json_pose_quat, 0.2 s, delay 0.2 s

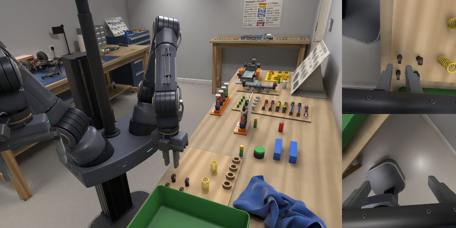R 310 -380 254, 0 1 -100, -39 -92 -1, 110. L 408 -28 92, 0 1 -100, 96 29 0, 24. Base. Camera 854 -449 589, -64 62 -45, 72 69 -7
{"right": {"position": [0.310, -0.380, 0.254], "rotation": [0.004, -0.980, 0.197, 0.000], "gripper": 0.110}, "left": {"position": [0.408, -0.028, 0.092], "rotation": [0.001, -0.598, -0.802, -0.003], "gripper": 0.024}, "base": [0.000, 0.000, 0.000]}

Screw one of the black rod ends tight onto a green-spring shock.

{"left": {"position": [0.410, -0.027, 0.081], "rotation": [0.001, -0.596, -0.803, -0.001]}}
